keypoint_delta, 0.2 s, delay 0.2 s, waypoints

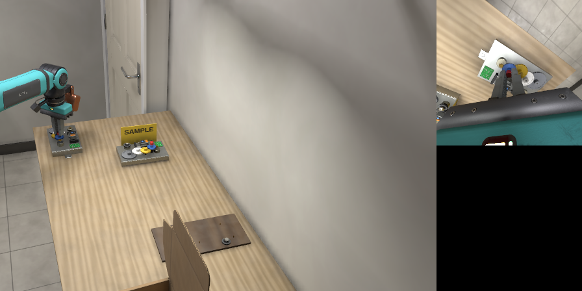R -529 914 1485, 0 100 0, -93 0 36, 12. Base. Camera 988, 4 53 85, 100 -8 0

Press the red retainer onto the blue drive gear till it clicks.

R500499500508501497495501503 B500501500
